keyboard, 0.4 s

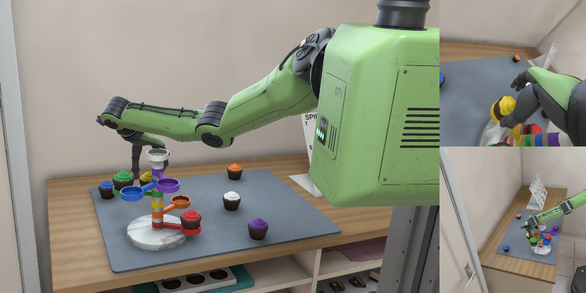R -181 507 1192, 5 100 -1, 66 -3 75, 75, tips 15 1 125, 24 91 126, 6 91 125, -10 40 66. Base. Camera 671, 2 34 94, 100 -5 0

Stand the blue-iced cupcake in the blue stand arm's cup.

> a1 w1 q1
